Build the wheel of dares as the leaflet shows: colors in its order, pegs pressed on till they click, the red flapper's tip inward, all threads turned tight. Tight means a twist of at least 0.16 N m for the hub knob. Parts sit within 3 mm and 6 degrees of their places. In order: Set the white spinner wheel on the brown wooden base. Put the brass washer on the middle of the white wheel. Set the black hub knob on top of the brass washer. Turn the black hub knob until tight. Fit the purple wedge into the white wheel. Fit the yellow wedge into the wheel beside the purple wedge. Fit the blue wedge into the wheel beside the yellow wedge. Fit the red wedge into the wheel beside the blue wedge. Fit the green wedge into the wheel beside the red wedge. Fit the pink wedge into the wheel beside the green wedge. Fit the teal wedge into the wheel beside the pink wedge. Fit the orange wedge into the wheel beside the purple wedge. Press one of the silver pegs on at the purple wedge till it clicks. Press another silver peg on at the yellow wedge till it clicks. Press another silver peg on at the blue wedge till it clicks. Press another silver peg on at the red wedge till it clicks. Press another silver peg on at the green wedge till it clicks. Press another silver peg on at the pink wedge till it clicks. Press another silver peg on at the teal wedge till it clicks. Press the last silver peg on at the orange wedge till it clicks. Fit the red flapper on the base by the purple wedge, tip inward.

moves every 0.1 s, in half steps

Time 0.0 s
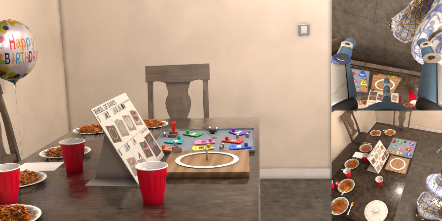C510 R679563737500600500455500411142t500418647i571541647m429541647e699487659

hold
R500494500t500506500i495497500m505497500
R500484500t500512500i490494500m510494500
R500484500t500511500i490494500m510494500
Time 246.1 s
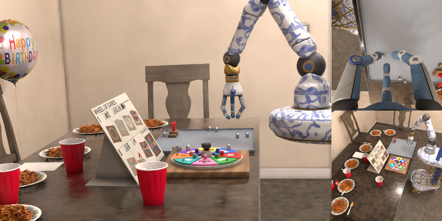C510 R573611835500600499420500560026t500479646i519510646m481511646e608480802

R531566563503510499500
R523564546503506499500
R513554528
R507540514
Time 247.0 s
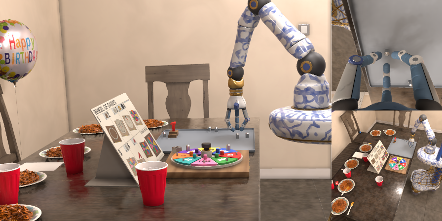C510 R578625844500600500422500563026t500479646i519510646m481511646e600489815

hold
R500508500t500501500i498499500m502499500
R500518500t500506498i492496497m508496497
R500522500t500502499i497499499m502499499
R498518499t500506498i492496497m508496497
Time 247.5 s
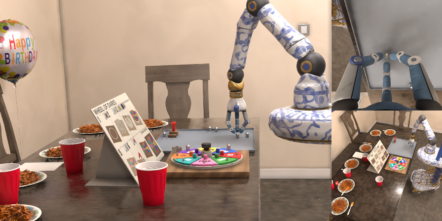C510 R578628844500600500422500563017t500483645i514508645m486508645e599491817

R498516499t500497502i503502502m497502502
R501516498t500497502
R500512500
R500508500
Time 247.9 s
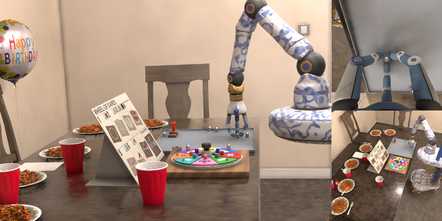C510 R578632844500600500422500562022t500480647i516509647m484510646e597494818

hold
hold
Rt500503500i497498500m502498500
Rt500506500i496497500m504497500
Ri495497500m504497500
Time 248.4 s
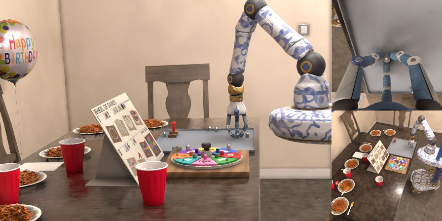C510 R578632844500600500422500563018t500483647i515509647m485509647e597494819

Rt500506500i495497500m505497500
Rt500502499i497498499m503499499
Rt500509495i488493493m511494493
Rt500515491i481489487m518490487
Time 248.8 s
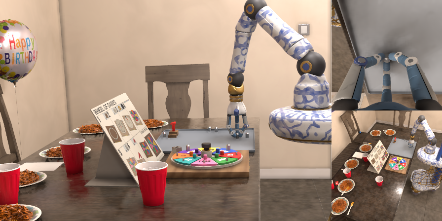C510 R578632844500600500422500563011t500487646i512506647m488507646e597494819

Rm518490489
Rt500516491i480489486m520489487
Rt500517490i478488484m522487485
Ri477487484
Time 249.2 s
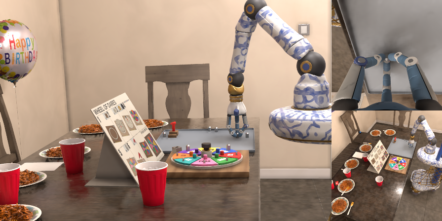C510 R578632844500600500422500563009t500488646i511506646m489507645e597494819

Rt500518490i477487483m523486484
R500496500t500518489i476487483m524486483
R500490500t500519489
R500484500
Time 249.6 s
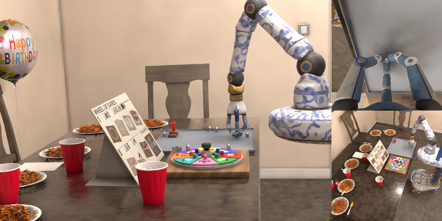C510 R578631844500600500422500563008t500488645i511506646m489506645e597493818

R500478500
R497460497
R495442487
R485430466500502500500
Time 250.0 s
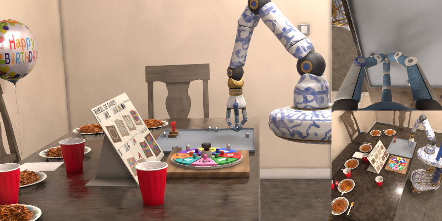C510 R577623842500600500422500563008t500488645i511506646m489506645e601488813

R473424444500504500500
R463428423500506500500
R460438411498506499500
R456462398498506499500
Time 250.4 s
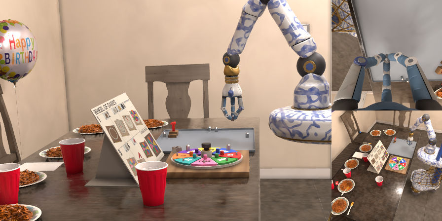C510 R570608828499600501424499566008t500488645i510506646m489506645e608479797

R454486389498508499500
R454500384498510499500
R461502385498510499500
R471500381498510499500
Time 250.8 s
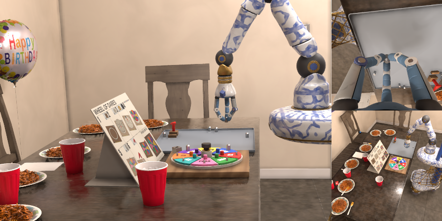C510 R560606804500600500429500570008t500488645i510506646m489506645e606478786

R482498377499510502500
R493500376499510502500
R501500377498508499500
R512500378498508499500
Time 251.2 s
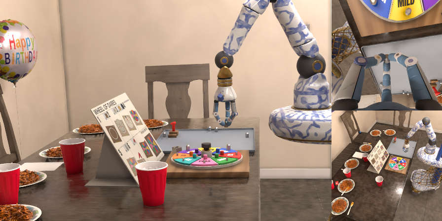C510 R557606777500600501434500575008t500488645i510506646m489506645e607478774

R518498379497510501500
R522498380497508501500
R519502381498508499500
R511510386500506500500e503516440
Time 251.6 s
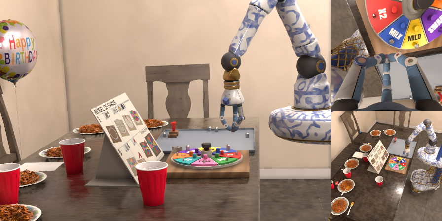C510 R561607751500600500439500579008t500488645i510506646m489506645e609479763

R500518394500504500500e495524440
R495528414498504499500e484528449
R494534436
R495536463
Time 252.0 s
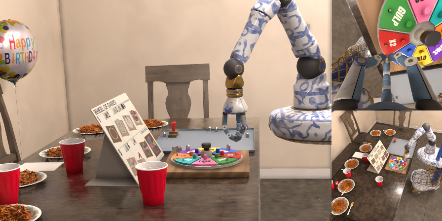C510 R560612732501600501441500581008t500488645i510506646m489506645e607485751

R499534482
R500522496
hold
hold
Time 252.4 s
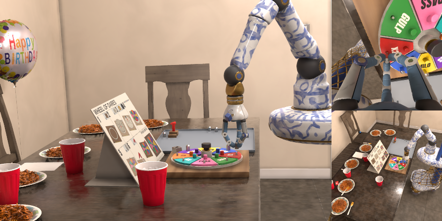C510 R560617730500600500441500581008t500488645i510506646m489506645e604488748

hold
R498504499499500502500
R496508500498500504500
R497510501
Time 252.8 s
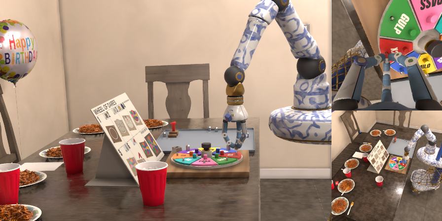C510 R560618730499600500441500581008t500488645i510506646m489506645e603488748

R500512500
R500512500
R500510500
R500510500
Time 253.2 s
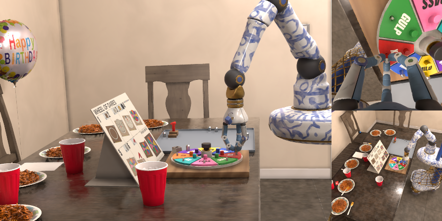C510 R560620730499600499441500581008t500488645i510506646m489506645e602489748

R500510500
hold
R499504502
R499504502
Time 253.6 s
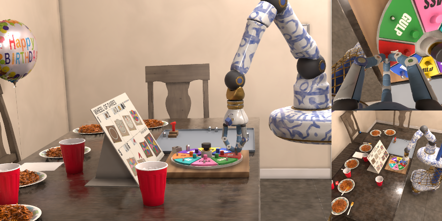C510 R560621730499600499441500581008t500488645i510506646m489506645e601490747

hold
Ri475486482m525486482
R500508500
R500514500t500520488i475486481m526485481
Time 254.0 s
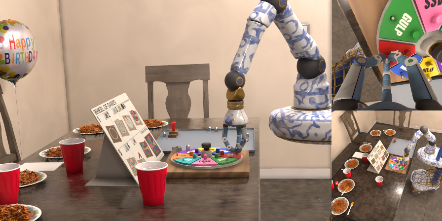C510 R560622730499600499441500581008t500488645i510506645m489506645e601490747

R500518500
R500518500
R500514500i474486480m526485480
Rt500520488i474485480m527485480
R499504502
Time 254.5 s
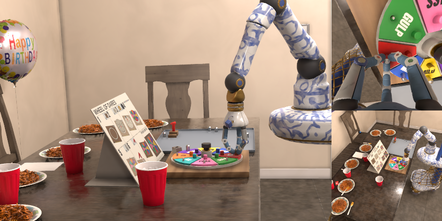C510 R560623730499600499441500581008t500488645i510506645m489506645e600491747

R499498502t500521487i473485479
R500496500
R500498500
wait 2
Rt500511494i486492491m515492491
Rt500501500i499500500m501500500
Rt500499500i501500500m499500500
Rt500499500i501501500m499501500
Rt500498499i501501499m499501499
Rt500498499i502501499m498501499
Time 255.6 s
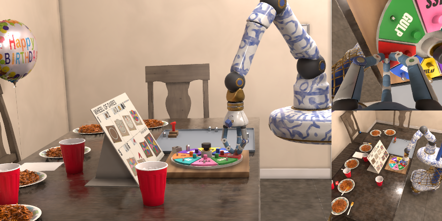C510 R560623730499600499441500581013t500486646i512507646m486508646e601491747

Rt500494500i505503500m496503500
Rm496503501
Rt500496501i504502501m497502501
hold
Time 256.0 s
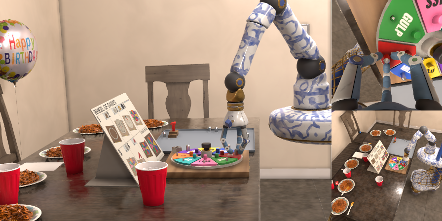C510 R560623730499600499441500581024t500480646i517510646m482510646e601491747

hold
hold
R500494500
R500490500
R500484500
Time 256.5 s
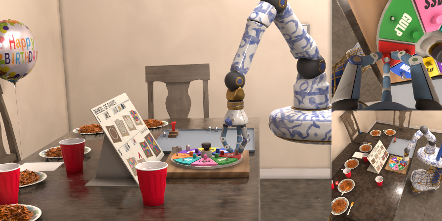C510 R560621730499600499441500581025t500480646i518510646m482510646e601490747

R501478503t500499500
R501462512
R506446525500498500500
R513444557500488500500
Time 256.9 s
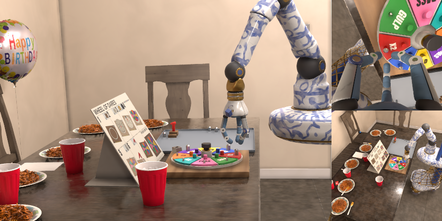C510 R561612733498600499440500580025t500479646i518510646m482510646e606485751

R517452592501476498500
R505468613501466498500i501501500
R488482622502456501500
R477494626502448501500
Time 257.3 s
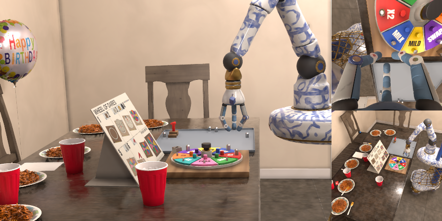C510 R561606757498600499420499561026t500479646i518511646m482510646e610478766

R472498628503444499500
R476500630503440499500
R487500628503436499500
R500500630502434501500
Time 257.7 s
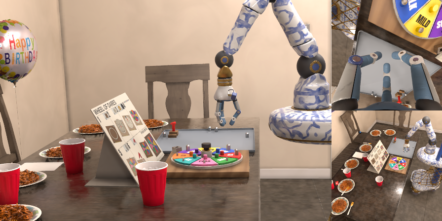C510 R558606785499600499402500519026t500479646i519511646m482510646e607478780

R509500629502432501500
R518500627502432501500
R528500625503434499500
R540500624504436500500
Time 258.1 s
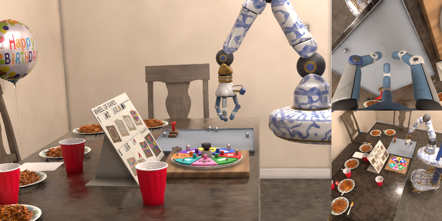C510 R563606812500600499404499471026t500479646i519511646m482510646e609478794

R548500621502438501500
R559500615502442501500
R568506606503446499500
R572530584503454499500
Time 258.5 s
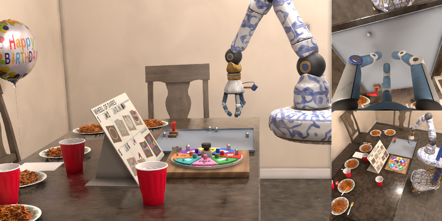C510 R576607836499600499424499435026t500479646i519511646m482510646e615478806

R567556564503462499500
R554566545503472499500
R541564530502484501500
R527554517502494501500
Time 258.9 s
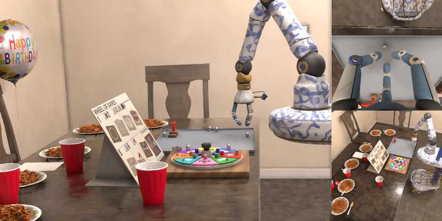C510 R588621845499600499437499423026t500479646i519511646m482510646e614484819

R516542509
R505524503
hold
hold
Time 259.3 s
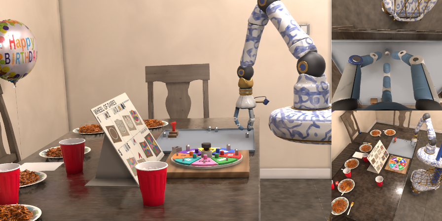C510 R589626845499600500437500422026t500479646i519511646m482510646e612487823

hold
R501508498t500501500i499499500m501499500
R502518496t500506498i492495497m508495497
R501520498t500501500i498499500m501499500
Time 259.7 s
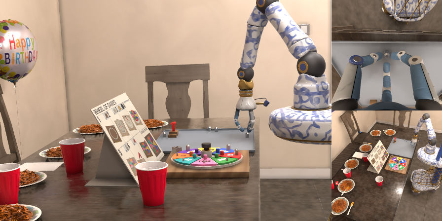C510 R589628845500600500437500422018t500482645i515509645m486508645e611489824

R500518500t500506497i492495496m508496496
R500516500t500498502i503502502m497502502
R500516500t500498502
R500512500
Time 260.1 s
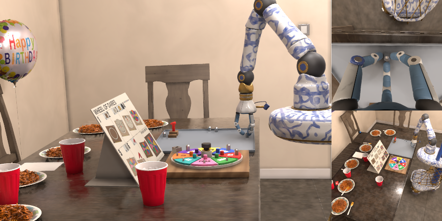C510 R589632845500600500437500422021t500481647i516510646m484509646e608491826

R500508500t500499500i502501501
hold
hold
Rt500503500i497498500m503498500
Rt500505500i495497500m505497500
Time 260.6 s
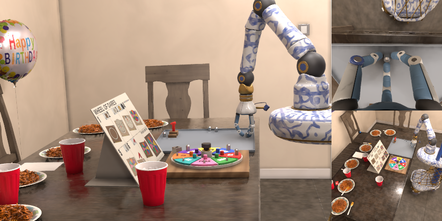C510 R589632845500600500437500422022t500481647i517510647m484509647e608492827

Rt500505500
Rt500505500i495497500m505497500
Rt500503499i496498498m504498498
Rt500509495i487492492m513493492
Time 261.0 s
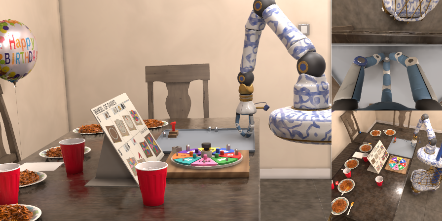C510 R589632845500600500437500422012t500486647i512507647m488507647e608492827

Rt500516490i479488485m521488485
Rt500517490i479488485m521488485
Rt500518489i477487483m522487483
Ri476486483m523486483
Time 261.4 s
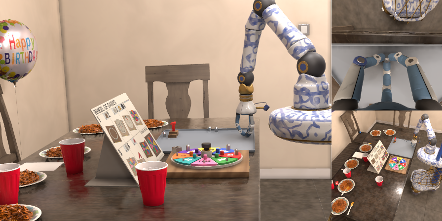C510 R589632845500600500437500422009t500487645i511507646m490506646e608492827

Rt500518490
hold
R500494500
R500490500
R501484498
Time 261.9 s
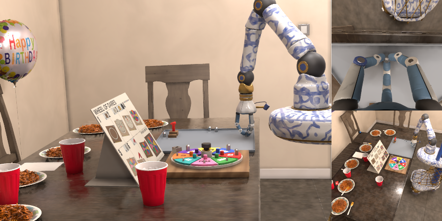C510 R589631845499600500437500422008t500487645i511506646m490506645e608491826

R499478497
R494462495
R484446491500498500500
R465432475498494499500
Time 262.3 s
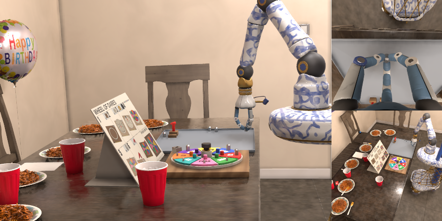C510 R588625844499600500437500422008t500487645i511506646m490506645e612486821

R447426462498490499500
R437426447500484500500
R432436433500480500500
R433460416500476500500
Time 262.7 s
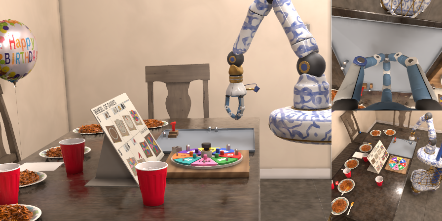C510 R575608833499600501446500416008t500487645i510506646m490506645e615479808

R436486400498474499500
R445498389498472499500
R454500384498470499500
R464500382500470500500
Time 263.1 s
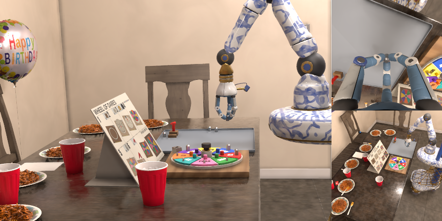C510 R562606810500600500464501407008t500487645i510506646m490506645e610478800

R473500382499470502500
R483500380497468501500
R492500379497468501500
R500500377498468499500
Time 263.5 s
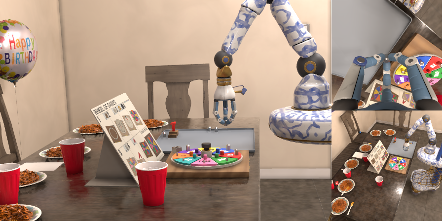C510 R558606785500600501487501401008t500487645i510506646m490506645e607479791

R507500375500468500500
R506498377497470501500
R499498378497470501500
R489500380498472499500
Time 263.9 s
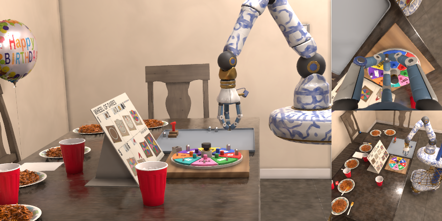C510 R558606758500600500510500400008t500487645i510506646m490506645e603480781

R481500379498472499500
R476500379498474499500
R476502381499478502500t500519489i477485483m522485484
R477508388499482502500
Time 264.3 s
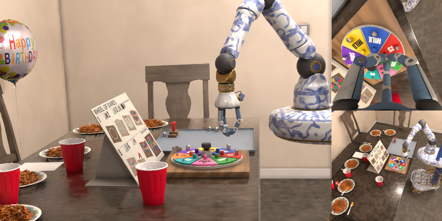C510 R553606732500600501528501404008t500487645i511506646m490506645e595486771

R481516397497484501500
R484528416497490501500
R487536437
R491538463
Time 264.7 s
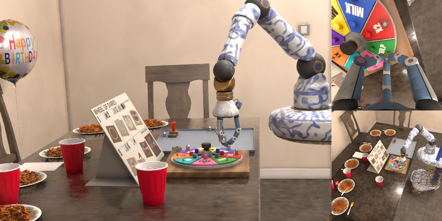C510 R549612714500600501536500407008t500487645i511506645m490506645e588495760

R495534482
R500520496
R500506500
hold
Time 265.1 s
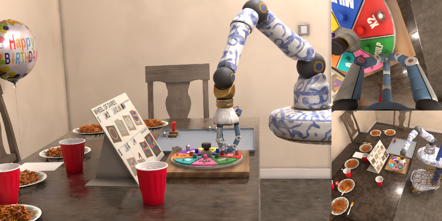C510 R548617711500600500536500407008t500487645i511506645m490506645e586498758

hold
R501506503
R502510505
R503512503
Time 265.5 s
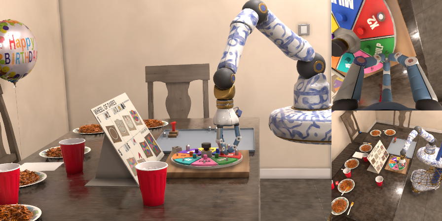C510 R548618712500600500535500407008t500487645i511506645m490506645e585499758

R502512501
R500512500e498506490
R500512500500498500500e500504491
R500510500
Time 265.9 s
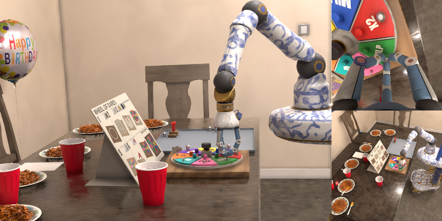C510 R548621712500600500536500407008t500487645i511506645m490506645e585500756

R500510500
hold
hold
hold
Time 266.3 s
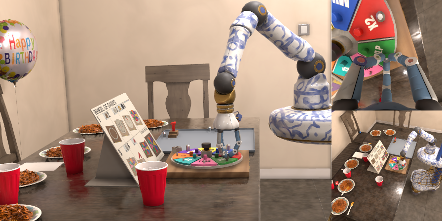C510 R549622712500600500536500407008t500487645i511506645m490506645e584500756

R499508502t500522486i474484479m525484480
R499514502i474483479m526483479
R500518500
R500518500t500523485i473482478m527483478
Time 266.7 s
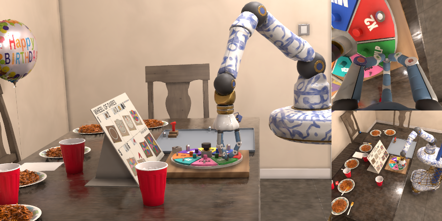C510 R549623712500600500536500407008t500487645i510506645m490506645e584501756

R499516502t500524485i472482477m528482477
R499508502t500524484i471482476
R499502502t500525484i471481475m529482476
R499498502
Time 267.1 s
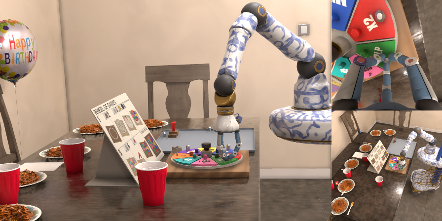C510 R549623712500600500536500407008t500488645i510506645m490506645e584501755

R499498502
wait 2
R500498500
Rt500513493i484490490m516490490
Rt500501500i499500500m501500500
Rt500499500i501500500m499500500
Rt500499499i501500499m499500499
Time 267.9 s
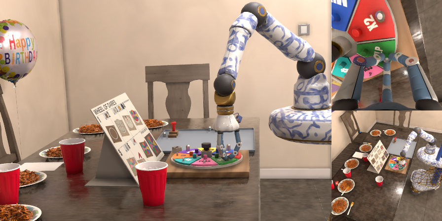C510 R548623712500600500536500407012t500486646i512507646m488507646e584501756

Rt500498499i501500499m499500499
Rt500498499i501501499m498501499
Rt500497500i503502500m497502500
Rt500498500i502501500
Rt500499501i503501501m497502501
Rt500498501i502501501m497501501
